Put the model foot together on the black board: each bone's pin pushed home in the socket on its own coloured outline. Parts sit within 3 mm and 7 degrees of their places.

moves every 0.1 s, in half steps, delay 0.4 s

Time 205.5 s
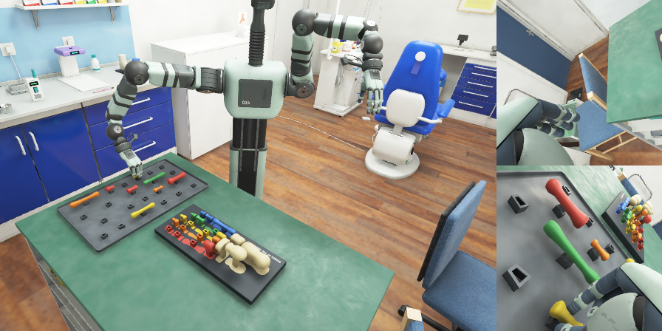C532 R389691522500600501576500435003t513527605i514550606m505536562r492534555e397587544 L602591496499600500497500600081t513510603i518411604m503411605r489410602e552537556

Rt501511496i502490495m500500497
Rt501513496i502490496m500500497r500500497
Ri502489496m500500497
Rm500500497r500500498
Rt501511497r500500498
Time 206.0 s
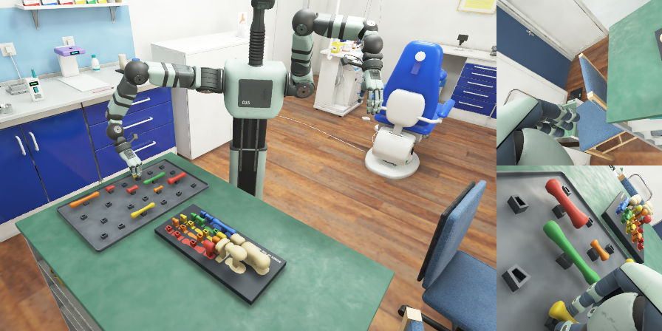C532 R389691522500600501576500435001t513528605i513547606m505536561r492534554e397587544 L602591496499600500497500600081t513510603i518411604m503411605r489410602e552537556

Ri502488496m500500497r500500498
hold
R503494501m500500497r500500498
R503488501
R503482501
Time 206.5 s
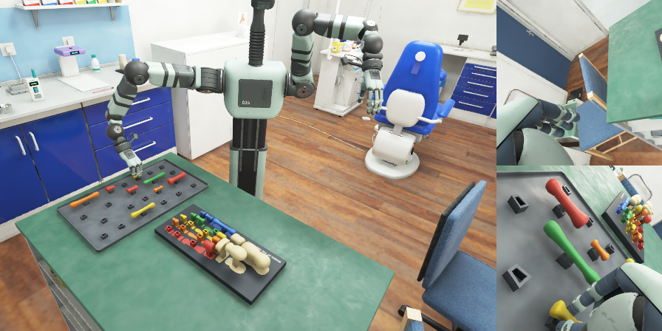C532 R389691522500600501576500435000t512529605i514547606m506536556r492534550e397587544 L602591496499600500497500600081t513510603i518411604m503411605r489410602e552537556

R503474501t502511496m500501499r500501499
R507458497500506500500
R516444487500514500500
R533446469500526500500
R547458455500534500500t503511497r500501499
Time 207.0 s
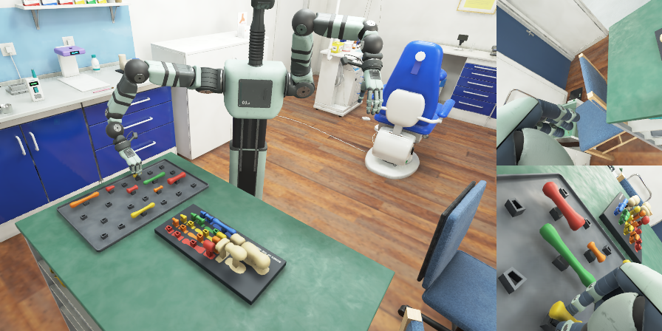C532 R389687522500600501576500435000t512529605i515547606m506537553r492534548e398585544 L602591496499600500497500600081t513510603i518411604m503411605r489410602e552537556

R554472448499536498500
R556484442499536498500
R558492442500536500500
R558496442500536500500
R558498442497538499500
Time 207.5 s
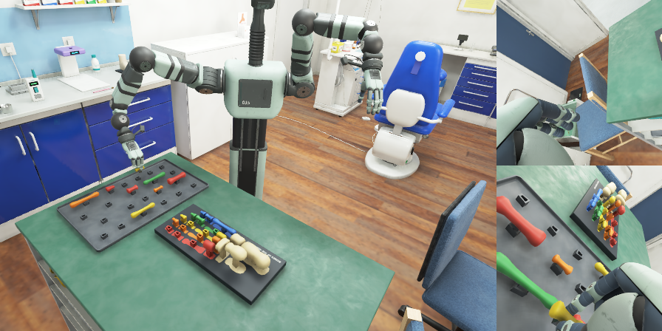C532 R399676511501600501556500417001t513529605i515547606m506537553r492536547e407571539 L602591496499600500497500600081t513510603i518411604m503411605r489410602e552537556

R560498441497538499500
R560498441500536500500
R560498441500536500500
R560496441497536499500
R561496443497538499500
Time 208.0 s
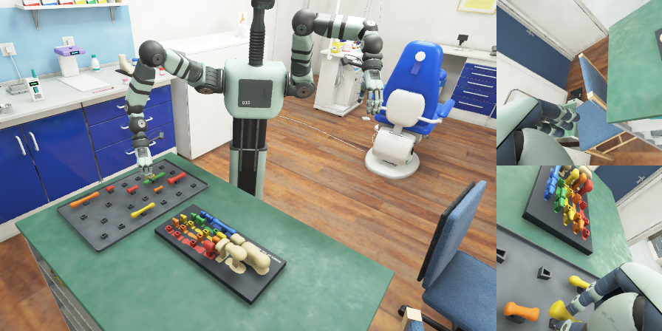C532 R413676496502600500527499404001t513529605i515547606m506537553r492536547e419566532 L602591496499600500497500600081t513510603i518411604m503411605r489410602e552537556

R558498442499538498500
R558498442500538500500
R560498441500538500500
R560498441497538499500
R558498442497538499500
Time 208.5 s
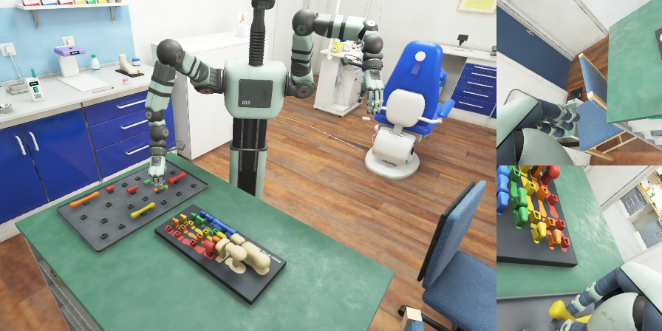C532 R429676478502600499490499400001t513529605i515547606m506537553r492536547e439563523 L602591496499600500497500600081t513510603i518411604m503411605r489410602e552537556

R556498442500538500500
R556498442500536500500
R556500442500536500500
R552502447497536499500
R546508453497532499500
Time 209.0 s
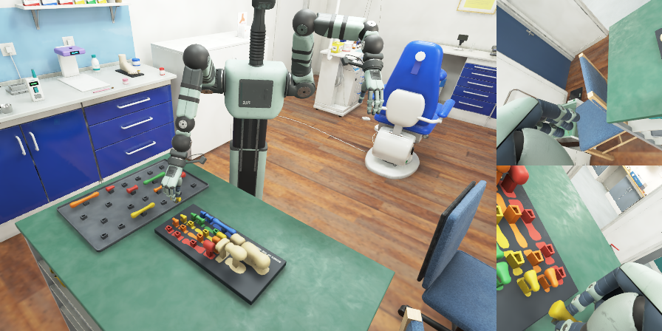C532 R443676463501600498460499408001t513529605i515547606m506537553r492536547e461566518 L603591496499600500497500600081t513510603i518411604m503411605r489410602e552537556

R529520471500520500500
R511528489500508500500
R500520500
hold
hold
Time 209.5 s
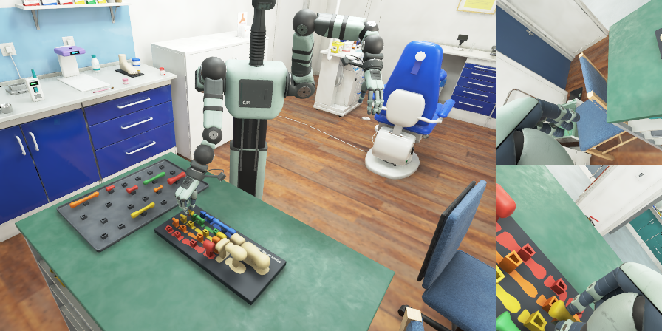C532 R456678450501600498436499423001t513529605i515547606m506537553r492536547e473576515 L603591496499600500497500600081t513510603i518411604m503411605r489410602e552537556

hold
hold
hold
R498500501
R496500502500502500500
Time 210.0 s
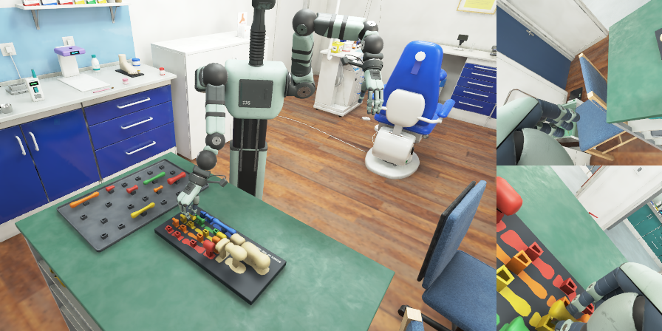C532 R456681450501600497436498424001t513529605i515547606m506537553r492536547e473578514 L603591496499600500497500600081t513510603i518411604m503411605r489410602e552537556

hold
hold
hold
R496500502501496497500
R496504502503494497500
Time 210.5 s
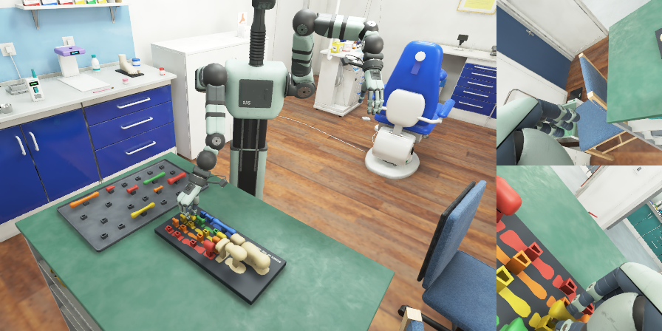C532 R456681450501600497435498424001t513529605i515547606m506537553r492536547e473578514 L603591496499600500497500600081t513510603i518411604m503411605r489410602e552537556

R494506502501496497500t503512496
R497510503
R499508503
R501506502
R499504503
R499504503
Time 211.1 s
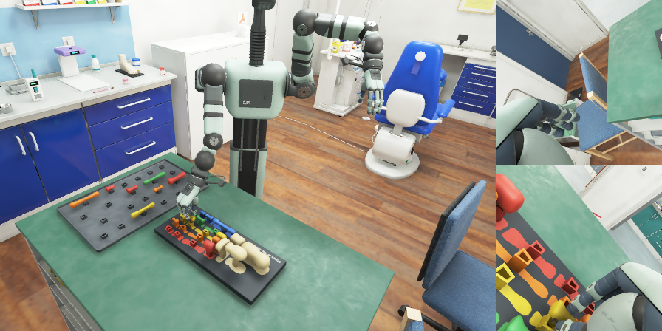C532 R455682450503600498437500422001t514529605i515547606m506537553r492536547e472579514 L603591496499600500497500600081t513510603i518411604m503411605r489410602e552537556

R499504503
R499504503
hold
hold
hold
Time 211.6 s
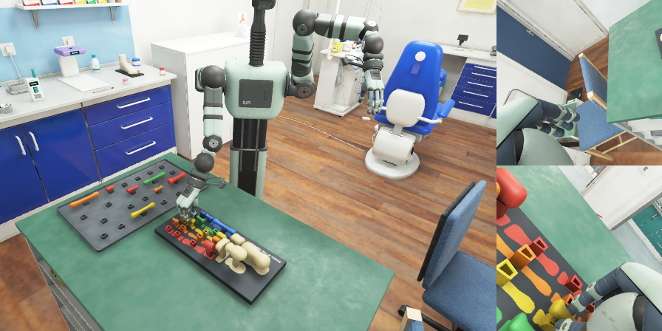C532 R455684450503600498437500422001t514529605i515547606m506537553r492536547e472580513 L603591496499600500497500600081t513510603i518411604m503411605r489410602e552537556

R501504502
R501508502
R499508503
R498504501t501509498i501491497
Rt500503499i500497499
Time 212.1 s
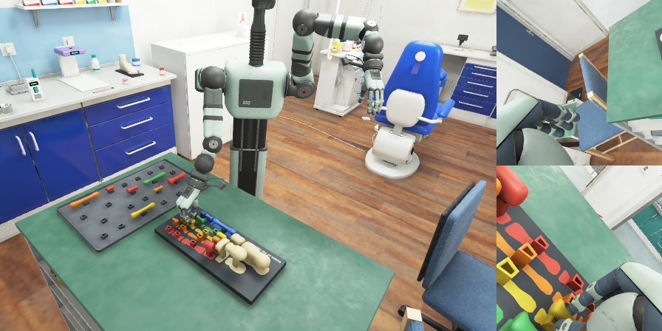C532 R455685450503600498437500422001t514529605i515547606m506537553r492536547e472581513 L603591496499600500497500600081t513510603i518411604m503411605r489410602e552537556

R499502503t500499500i500501500
hold
Rt500499500i500501500
Ri500501500
Rt501497500i500503500
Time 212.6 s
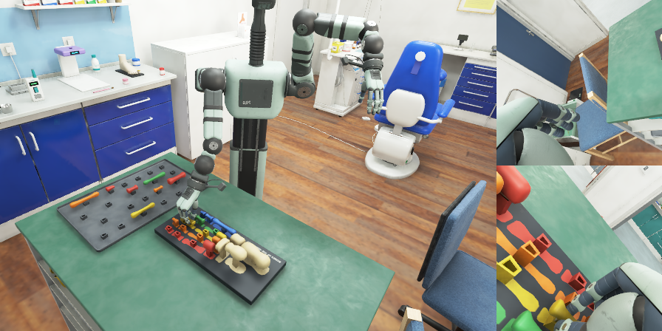C532 R455686450502600498437500422002t514528605i514548606m506537553r492536547e472582512 L603591497499600500497500600081t513510603i518411604m503411605r489410602e552537556

Rt500495500i499506500m500499503r500499502
Rt499496500m500500505r500499504
Rt499499500m500500505r500498505
Ri499501499m500500502r500499505
Rm500500502r500499504
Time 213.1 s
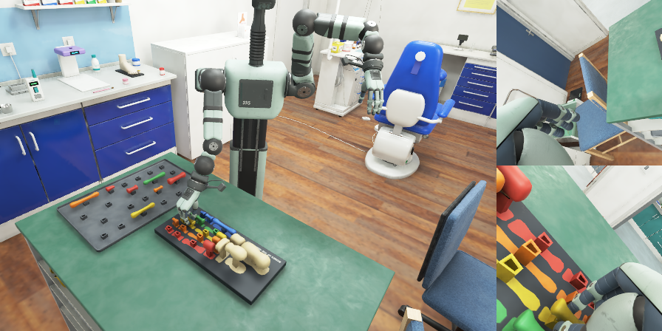C532 R455687450503600498437500422006t514526605i515550606m506537553r492536547e472582512 L603591496499600500497500600081t513510603i518411604m503411605r489410602e552537556

Rt499501500m500500502r500500503
Rm500501503
Rm500500502
Rm500500502
hold
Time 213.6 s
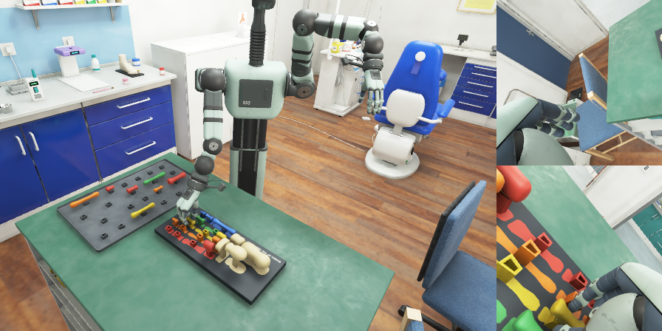C532 R455687450503600498437500422010t513524605i513554605m506537559r492533554e472582512 L603591496499600500497500600081t513510603i518411604m503411605r489410602e552537556

R499496503t500498500i500501500
R499478503t500497500i500503500m500500501
R496460506500496500500
R484458524500486500500
R471468544501476502500
R462482554501470502500
R459492558500464500500
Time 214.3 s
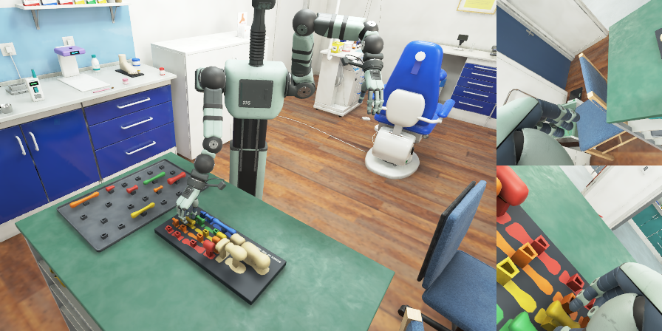C532 R455681450503600498439500421013t513522605i513557605m506537562r492534555e471578514 L603591496499600500497500600081t513510603i518411604m503411605r489410602e552537556

R457498559500462500500
R457500559500462500500
R459500558500462500500
R459498558500462500500
R460498560501462502500
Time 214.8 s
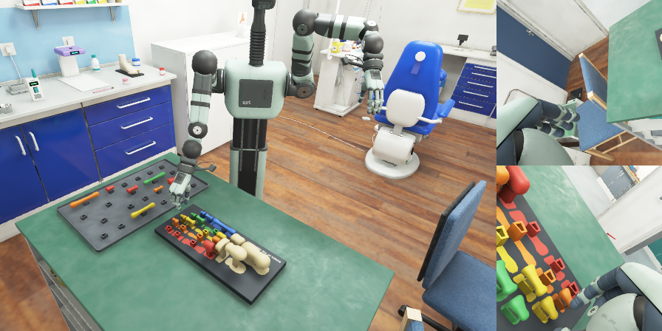C532 R445678465502600499466500406014t513521605i513558605m506537562r492534555e462567518 L603591496499600500497500600081t513510603i518411604m503411605r489410602e552537556

R460498560501462502500
R460500560501462502500
R460500560500460500500
R459500558500460500500
R460500560501462502500
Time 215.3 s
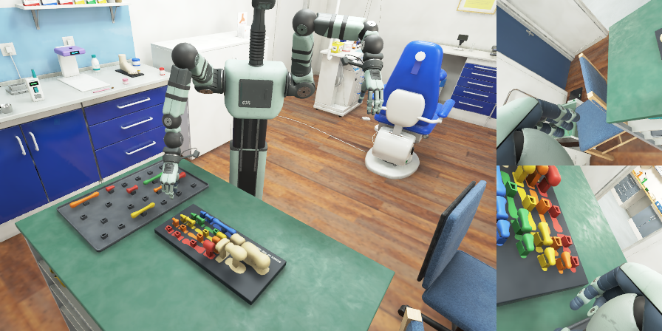C532 R434678480501600500500500400014t513521605i513558605m506537562r492534555e444564521 L602591496499600500497500600081t513510603i518411604m503411605r489410602e552537556

R461498559501462502500
R461498559498460501500
R461500559498460501500
R460500560501462502500
R459498558501462502500
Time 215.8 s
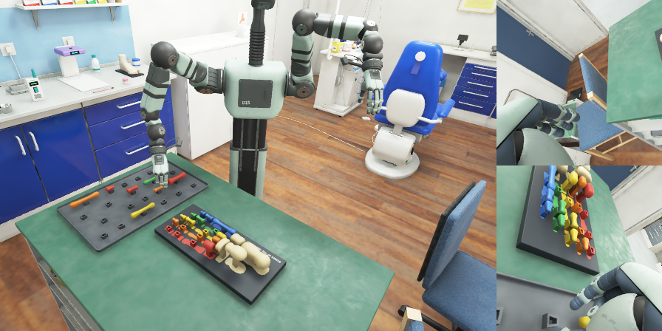C532 R424678494501600501531500405014t513521605i513558605m506537562r492534555e426566527 L602591496499600500497500600081t513510603i518411604m503411605r489410602e552537556

R461498559500462500500
R463500558500462500500
R464504556501464502500
R475514540501476502500
R488524522500488500500
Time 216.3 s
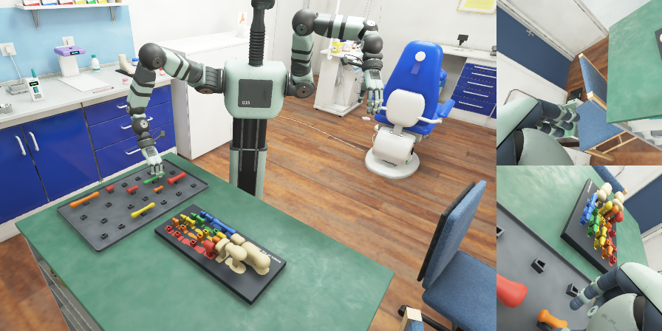C532 R414678509500600500563500422014t513521605i513558605m506537562r492534555e414569533 L602591496499600500497500600081t513510603i518411604m503411605r489410602e552537556

R497518510
hold
hold
hold
R501498502
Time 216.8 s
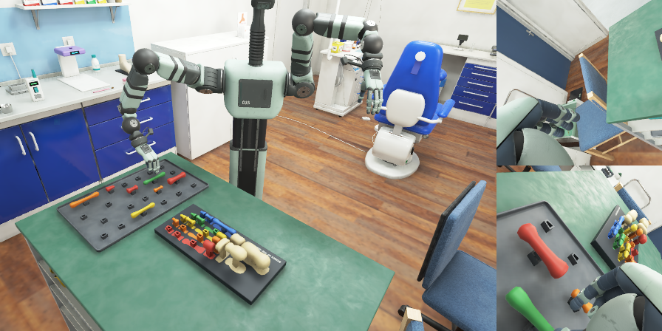C532 R408682518500600500577500436014t513521605i513558605m506537562r492534555e409575535 L602591496499600500497500600081t513510603i518411604m503411605r489410602e552537556

R501500502
R501510502
R501522502
R501528502500502500500
R501530502
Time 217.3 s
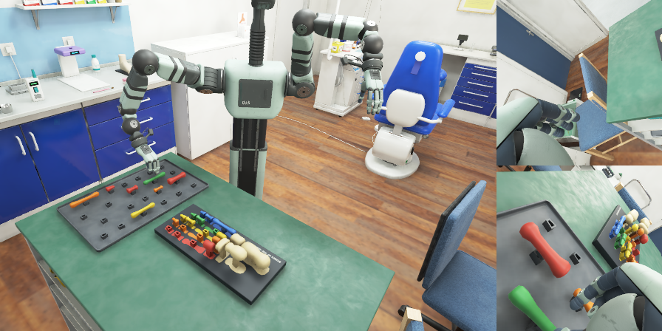C532 R408682518500600500576500436014t513521605i513558605m506537562r492534555e409575535 L602591496499600500497500600081t513510603i518411604m503411605r489410602e552537556

R503524503
R503518503
R503510501
R501504502
hold
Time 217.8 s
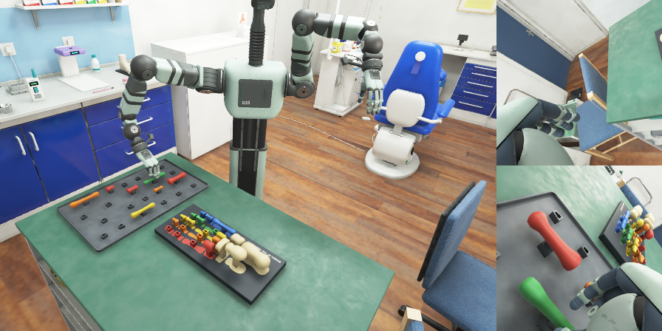C532 R408689518500600500576500435014t513521605i513558605m506537562r492534555e406581535 L602591496499600500497500600081t513510603i518411604m503411605r489410602e552537556

hold
Rt500504499i500499500
Rt500507499i500496500
Rt500506500
Ri500496500
Rt500503500i500496500
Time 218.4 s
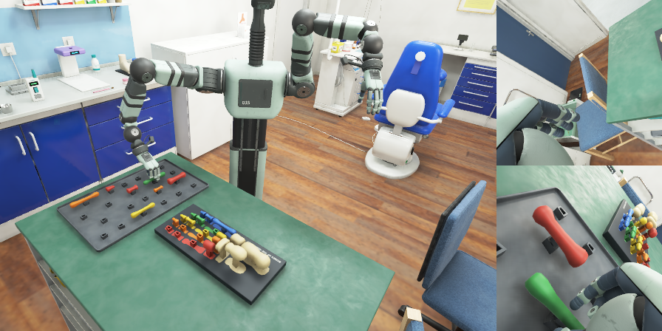C532 R408691518500600500576500435013t513522605i513557605m506537562r492534555e405582535 L602591496499600500497500600081t513510603i518411604m503411605r489410602e552537556

Rt500504500i500496500
Rt500505500i500495500
Rt500501500i500495500
Rt500503499i500498499
Rt501507497i501494497m500500498r500500499
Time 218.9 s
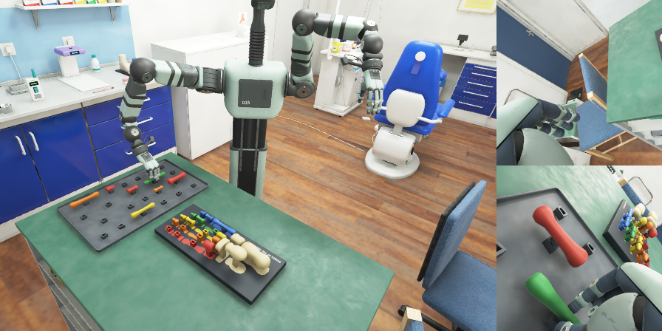C532 R408691518500600500576500435003t513529605i513552605m506537562r492534555e405582535 L602591496499600500497500600081t513510603i518411604m503411605r489410602e552537556

Rt501512496i501491497m500500497r500500497
Rt501510496
Rm500500497
Rt501509497i502491497m500500497r500500498
Rr500500498
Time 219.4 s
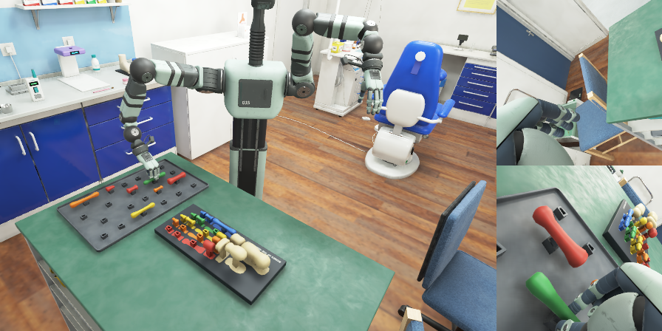C532 R408691518500600500576500435001t513530604i513550605m506537561r492534554e405582535 L602591496499600500497500600081t513510603i518411604m503411605r489410602e552537556

Rm500500497r500500498
hold
R503498503m500500498r500500498
R505498502m500500498
hold
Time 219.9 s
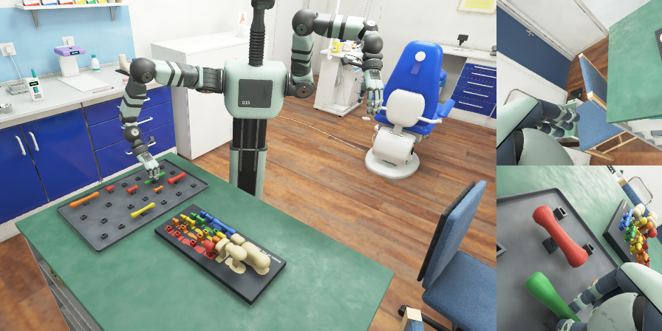C532 R408691518500600500576500435000t513530604i514549605m506537556r492534550e405582535 L602591496499600500497500600081t513510603i518411604m503411605r489410602e552537556

Rm500500498r500501499
hold
hold
R503494503m500501499r500501499
R503488503
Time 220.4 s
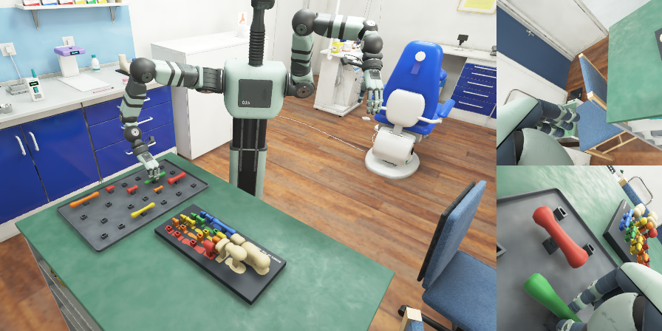C532 R408691518500600500576500435001t513530604i514549605m506537553r492534548e406582534 L602591496499600500497500600081t513510603i518411604m503411605r489410602e552537556

R503480501
R503474501
R506456498500506500500
R510436492500514500500
R525426477500526500500
R539428463499534498500
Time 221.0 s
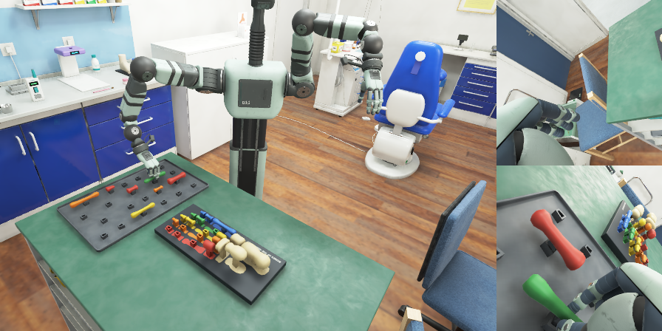C532 R408688518500600500576500435001t513530604i514549605m506538552r492536547e407579534 L602591496499600500497500600081t513510603i518411604m503411605r489410602e552537556

R553442450499538498500
R560458441499538498500
R564472435499538498500
R565482432497538499500
R567490432497538499500
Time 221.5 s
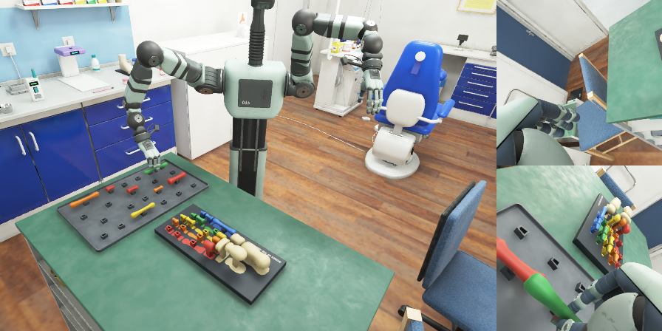C532 R416671509501600500558499418001t513530604i514549605m506538552r492536547e418563535 L602591497499600500497500600081t513510603i518411604m503411605r489410602e552537556

R569494431497538499500t503509497r499501499
R569496431497538499500e607498467
R570496433499538498500e618502471
R570498433498538496500e620506481
R569498431497538497500e617512489
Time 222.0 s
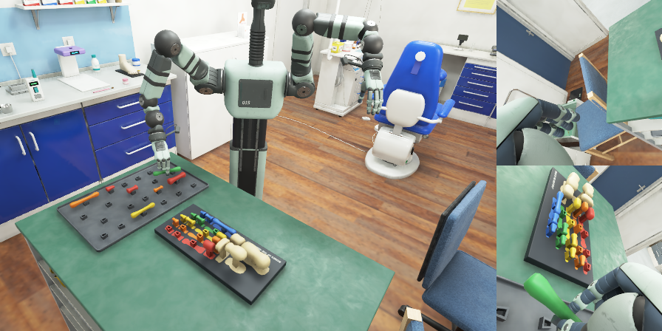C532 R433667491501600498526498403001t513530604i514549605m506538552r492536547e439556529 L602591496499600500497500600081t513510603i518411604m503411605r489410602e552537556

R567498432497538499500e607516497
R567498432497538499500e574514500
R568500433497540499500e536514498
R565498432497540499500e513520488
R563498431497540499500t500509497e510530481
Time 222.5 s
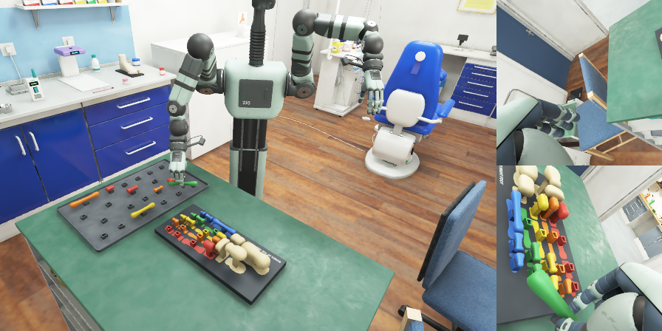C532 R449667474502600497495497400001t514530604i514549605m506538552r491536546e469558525 L603591496499600500497500600081t513510603i518411604m503411605r489410602e552537556

R560500430498538501500e515546472
R561510432498538501500e528564467
R559522437498538501500e533582465
R548540453498536501500e532594467
R530550468498530501500e527598472
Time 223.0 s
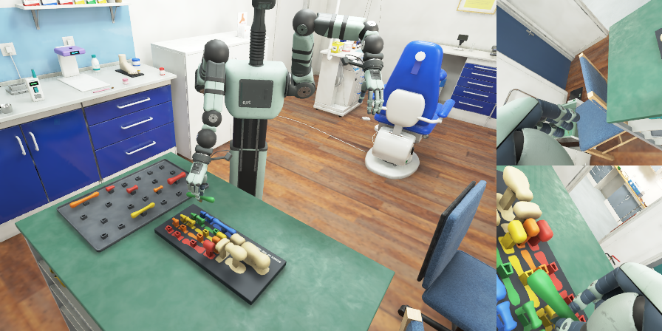C532 R467667455501600495461496408001t514530604i514549605m506538552r491536546e475564521 L603591496499600500497500600081t513510603i518411604m503411605r489410602e552537556

R514550486498518501500e511580478
R501542497498508501500
R496522502
R497506503
hold
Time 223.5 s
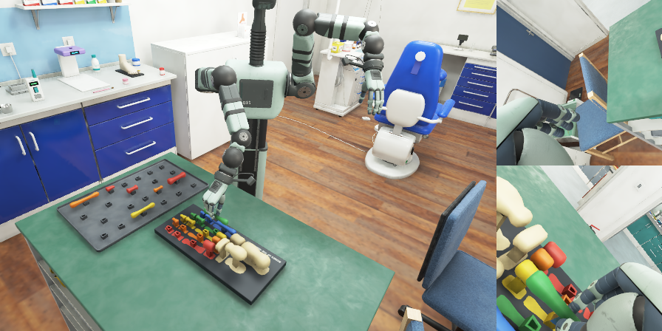C532 R479676441498600495434495425001t514530604i514549605m506538552r491536546e481586514 L603591496499600500497500600081t513510603i518411604m503411605r489410602e552537556

hold
hold
hold
R496498502
R494498502
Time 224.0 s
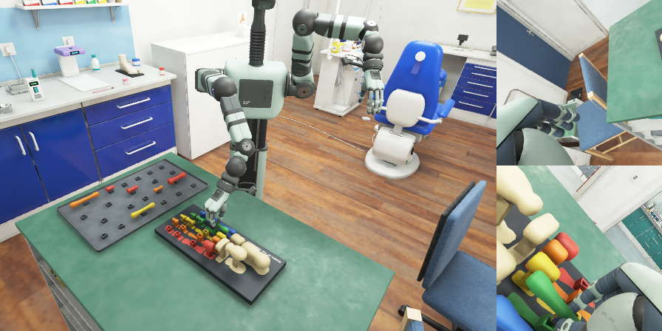C532 R480681441498600494433494426001t514530604i514549605m506538552r491536546e482589513 L603591496499600500497500600081t513510603i518411604m503411605r489410602e552537556

R494498502
hold
hold
R499500503503494501500
R498504501504488505500
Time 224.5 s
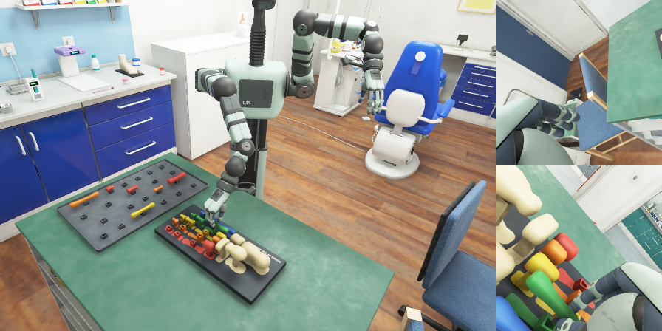C532 R479681441498600494433494426001t514530604i514549605m506538552r491536546e481589513 L603591496499600500497500600081t513510603i518411604m503411605r489410602e552537556

R496508502503490503500
R499510503
R497508503
R499506503
R499504503
